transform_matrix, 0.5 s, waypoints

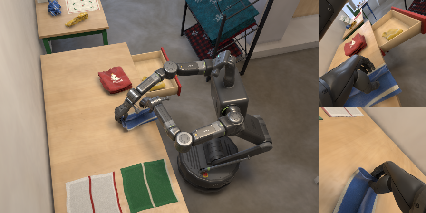R 711 27 823, -8 -3 -100, 94 32 -9, 0, tips 17 43 122, 23 57 125, 4 54 124, -13 50 122, -28 52 110. L 535 -48 848, 1 -2 -100, -36 93 -3, 37, tips 15 -21 124, 21 -73 125, 4 -73 125, -13 -73 122, -28 -75 110. Base. Camera 667 1136 2383, -11 -61 -78, -99 10 6
right matrix: -0.324 0.942 -0.081 0.711 0.946 0.323 -0.029 0.027 -0.001 -0.086 -0.996 0.823; gripper: 0.000; thumb: 0.017 0.043 0.122; index: 0.023 0.057 0.125; middle: 0.004 0.054 0.124; ring: -0.013 0.050 0.122; little: -0.028 0.052 0.110
left matrix: -0.934 -0.356 0.011 0.535 -0.357 0.934 -0.024 -0.048 -0.001 -0.026 -1.000 0.848; gripper: 0.037; thumb: 0.015 -0.021 0.124; index: 0.021 -0.073 0.125; middle: 0.004 -0.073 0.125; ring: -0.013 -0.073 0.122; little: -0.028 -0.075 0.110
base: 0.000 0.000 0.000

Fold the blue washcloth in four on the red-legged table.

right matrix: -0.325 0.942 -0.081 0.711 0.946 0.323 -0.030 0.027 -0.002 -0.086 -0.996 0.823; thumb: 0.019 0.065 0.112; index: 0.020 0.041 0.119; middle: 0.004 0.049 0.121; little: -0.028 0.053 0.110
left matrix: -0.951 -0.310 0.006 0.548 -0.310 0.950 -0.024 -0.051 0.002 -0.025 -1.000 0.825; gripper: 0.027; thumb: 0.015 -0.030 0.123; index: 0.021 -0.067 0.124; middle: 0.004 -0.069 0.124; ring: -0.013 -0.071 0.122; little: -0.028 -0.073 0.110
